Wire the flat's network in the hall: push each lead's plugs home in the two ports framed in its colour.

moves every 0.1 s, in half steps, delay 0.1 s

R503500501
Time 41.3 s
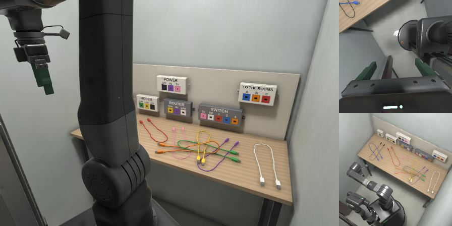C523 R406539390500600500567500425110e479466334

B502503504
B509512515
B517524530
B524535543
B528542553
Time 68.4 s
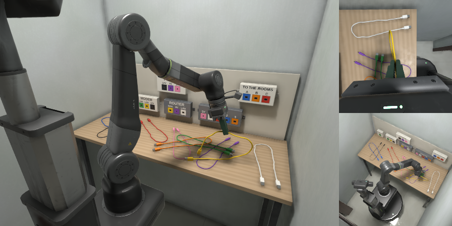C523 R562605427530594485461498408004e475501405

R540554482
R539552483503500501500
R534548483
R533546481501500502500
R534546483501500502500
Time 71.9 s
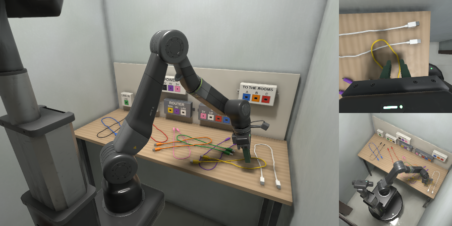C523 R583623417526596489461500408035e496509409

R496460500
R497482499
hold
hold
hold
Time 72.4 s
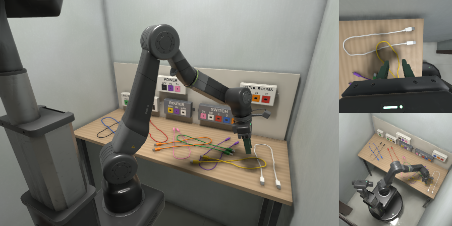C523 R583616417526596489461500408036e493507408

R490498506502488499494
R478500514501476497500
R466498521498460497500
R457500529499446498500
R453500531501440497500
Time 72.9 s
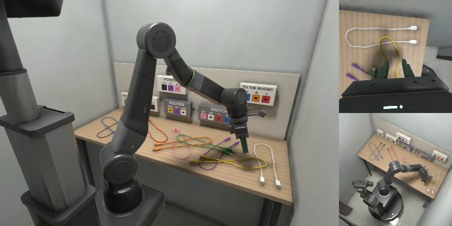C523 R577616421529595495484500401030e487505406

R450500530501438497500
R449498528501438497500
R450500526501438497500
R452500525501438497500
R452500525501438497500
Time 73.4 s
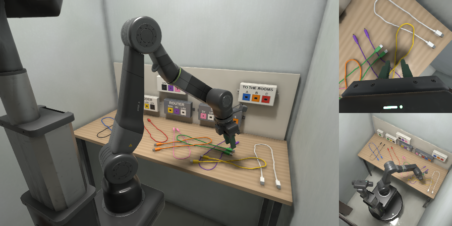C523 R564616429530595513542500409030e477501403

R451500523502438499500
R451500523502438499500
R453500522502438499500
R453500522502438499500
R453500522502438499500
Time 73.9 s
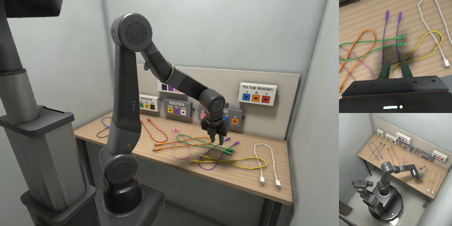C523 R551616436518594530585500448030e472500400

R450500521502436499500
R450500521504436500500
R452500520504438500500
R451500518503438501500
R449500519503438501500
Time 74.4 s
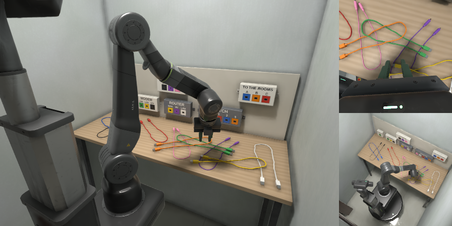C523 R538617442499593537600499506030e472500400

R449500519503438501500
R449500519503438501500
R449502519503438501500
R446502519503438501500
R444500518502438503500
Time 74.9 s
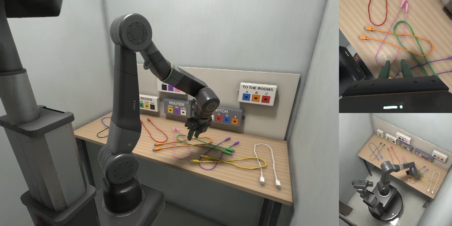C523 R523617447477592532579499561030e473500403

R443500516502438503500
R443500516502438503500
R443500516502438503500
R442500514501440502500
R438500512501440502500
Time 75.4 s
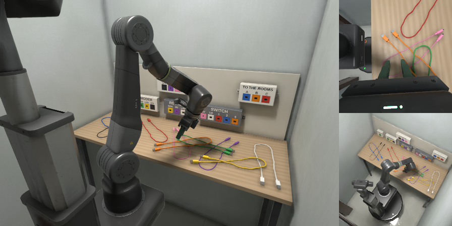C523 R508617452460591513530499595030e472501409

R434500509502438503500
R436504508500440504500
R443516505499450503500
R451528502501464502500
R467532498501480502500
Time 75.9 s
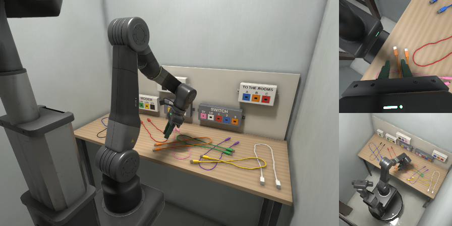C523 R491620454457590491477499597030e469502415

R482530496
R492518498
hold
hold
hold
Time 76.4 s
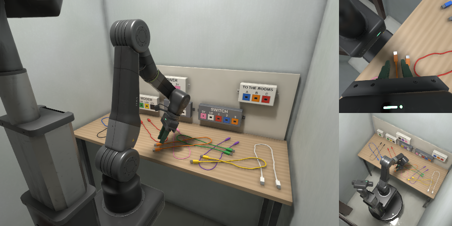C523 R487625454457589488471499596030e469503417

hold
R502500499
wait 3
R495510498
R487524498501500497500
R482532496500500496500
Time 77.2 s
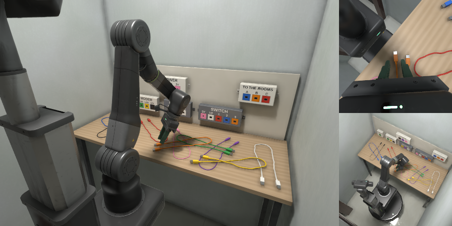C523 R487627454457589488472499596030e470503419

R482536496
R489530497
R496522497
R499518498
R499518498
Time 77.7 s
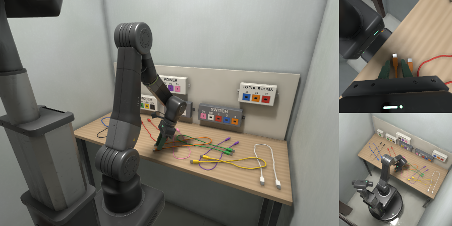C523 R484635454458590488472499596030e472505424

R500514500
R500508500
R500504500
hold
hold
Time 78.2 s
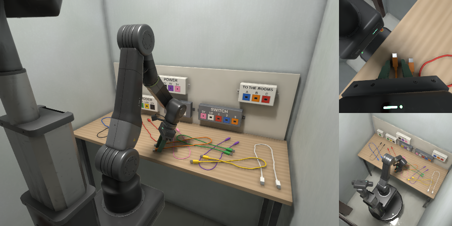C523 R484637454458590488472500596030e473506426

hold
hold
R502500499
R503496501502498499470
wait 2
R499498498
hold
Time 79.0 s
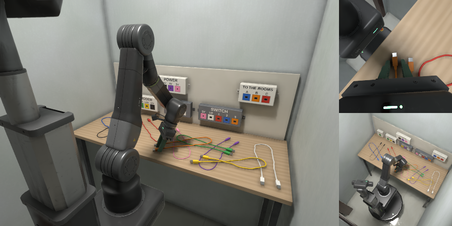C523 R484637454459590488471499596014e472506425

hold
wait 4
R503484501
R507462501500502500500
R513438502500506500500
R521416504500510500500
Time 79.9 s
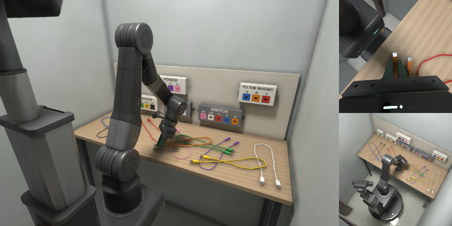C523 R485631454459590489472499596013e470503419

R531402506500524500500
R541396507498538501500
R547396506498548501500
R553398505501552502500
R564404496501554502500
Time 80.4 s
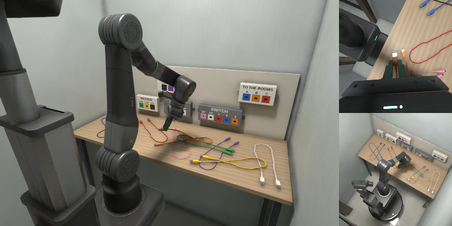C523 R496604456457590502504499600013e463499402

R576412489499554503500
R583418485499554503500
R586422486500554500500
R587422483500554500500
R587422483500554500500
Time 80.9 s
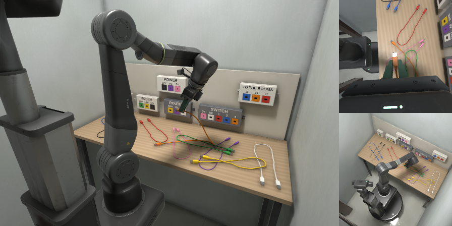C523 R518580452463590524554499584013e462498396

R592434485500554500500
R600450485500554500500
R611472486502556499500
R618490486502558499500
R621500487502558499500
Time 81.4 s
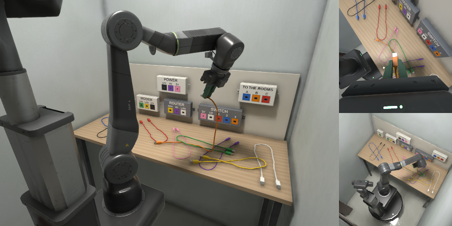C523 R547566448480589541589499545013e472500398

R621504491502558499500
R618512505502558499500
R614520523502558499500
R610528541501558497500
R603534552499556498500
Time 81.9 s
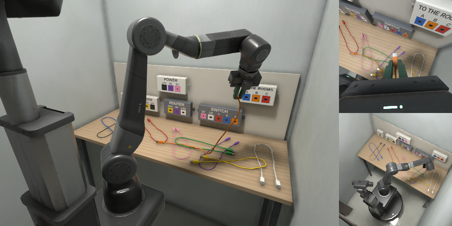C523 R580569449504588546600500490013e489505404

R592538558501550497500
R580538561501540497500
R557534557501524497500
R534530552501510497500
R516518537
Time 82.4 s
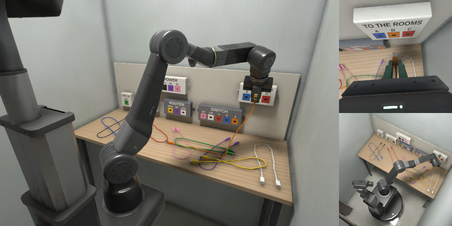C523 R603579464521588542590500455013e502513414

R506506522
R500500509
hold
hold
R497498499
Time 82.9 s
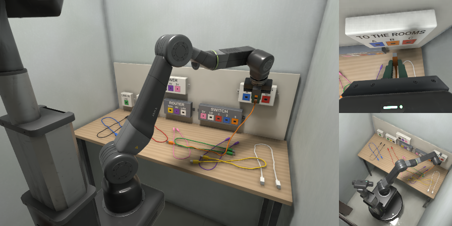C523 R605581468522588542589499455013e504514416

hold
hold
hold
R495496498
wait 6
R499496507
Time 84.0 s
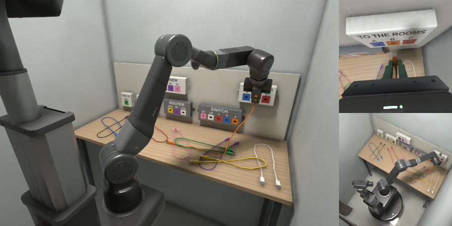C523 R604581468522588542589499455013e504514416

R503494517
R505496520
R505498520
R504496516
R504498511
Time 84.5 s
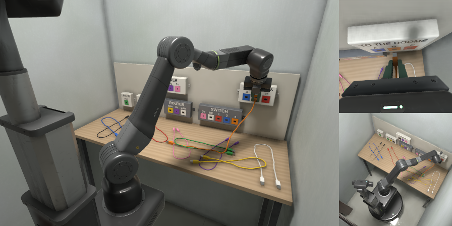C523 R606580473522588542589499455013e506516419

R502500508
R501502506
R500500504
R501500506
R502498508
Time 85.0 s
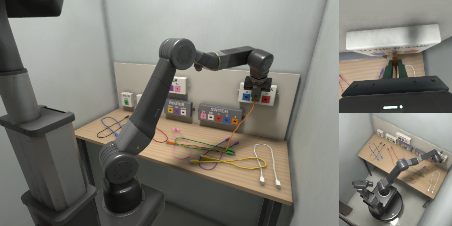C523 R608581475522588542589499455013e507517420

R503498510
R503498510
R503498510
R503498510
R502498508
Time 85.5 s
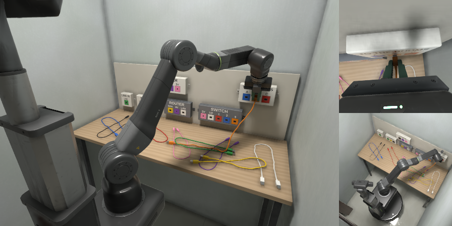C523 R608581477521589541589500455013e509519421

hold
hold
R505496513
R506496519
R506496519
hold
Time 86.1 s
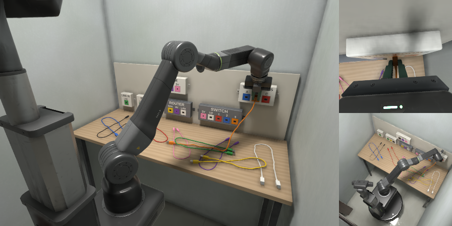C523 R609581478521589541589500455013e510520422

hold
R506496515
R507496517
R508496518
R507496517
R502496508
R497496499
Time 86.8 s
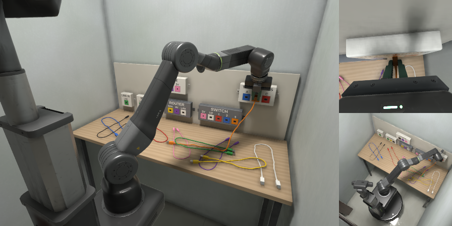C523 R609581478520589540589500455013e510520422

R496496497
hold
R496496500
hold
R496496500500500500511
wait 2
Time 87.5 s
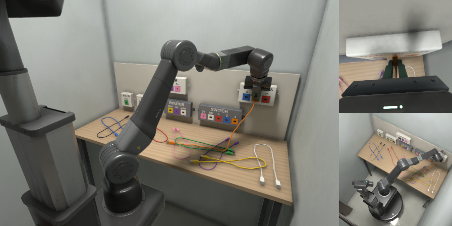C523 R609581478522588541589499455013e509519421

hold
hold
hold
hold
hold
R494486490
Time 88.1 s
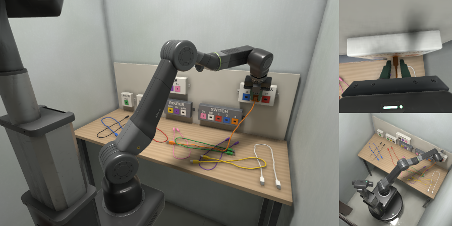C523 R608580478522588542589499455024e508519421

R486472480500498500497
R469462465500492500500
R448464456498482501500
R422482455497466502500
R401508459494452501500
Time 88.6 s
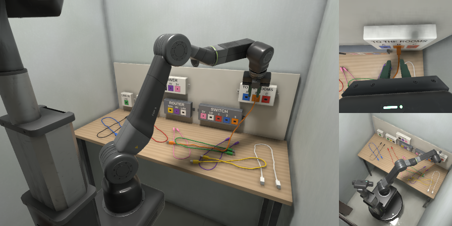C523 R597573468515589543595499469024e500512414

R395526467492444502500
R394536475492440502500
R396546483491438500500
R398550491491438500500
R403556499491440500500
